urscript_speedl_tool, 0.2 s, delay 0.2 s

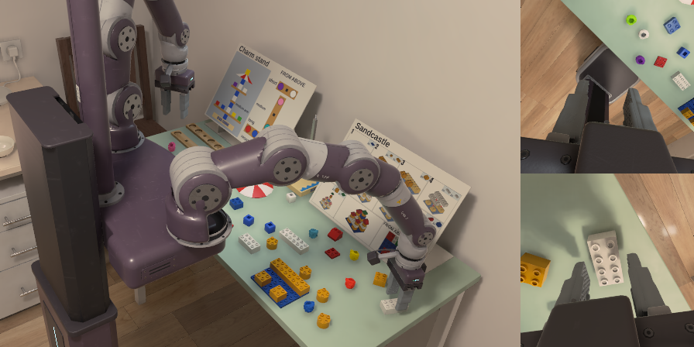R 420 1016 982, -1 100 -1, 23 -1 -97, 44. L -180 732 1361, 0 100 1, 95 0 -32, 41. Base. Camera 1057, 4 56 83, 100 -7 0

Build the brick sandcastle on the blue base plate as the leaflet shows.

speedl(in_tool([-0.002, 0.004, 0.023, 0.00, 0.00, 0.00]), a=5) # right
rq_move(135) # right
speedl(in_tool([0.000, 0.000, 0.000, 0.00, 0.00, 0.00]), a=5) # left
rq_move(143) # left
set_base([0.000, 0.000, 0.00])
